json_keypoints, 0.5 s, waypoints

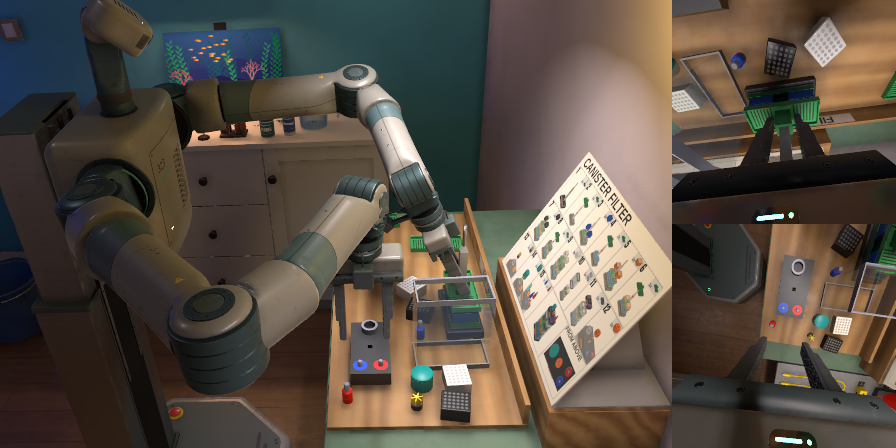R 505 -280 990, 0 0 -100, 100 1 0, 63. L 711 -39 905, 41 0 -91, -1 100 0, 38. Base. Camera 513 -1119 1720, -5 85 -52, 100 2 -5
{"right": {"points": [505.6, -280.3, 1109.8, 463.5, -280.5, 990.0, 546.7, -279.3, 989.6]}, "left": {"points": [662.0, -38.9, 1014.4, 711.0, -10.0, 904.9, 711.5, -67.6, 905.1]}, "base": [0.0, 0.0, 0.000]}

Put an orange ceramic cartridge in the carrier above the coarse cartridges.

{"right": {"points": [505.3, -279.8, 1110.4, 463.7, -279.6, 990.4, 546.9, -279.2, 990.4]}, "left": {"points": [642.4, -29.7, 1049.7, 690.8, 1.1, 940.1, 691.3, -59.5, 940.0]}, "base": [0.1, 0.0, 0.000]}
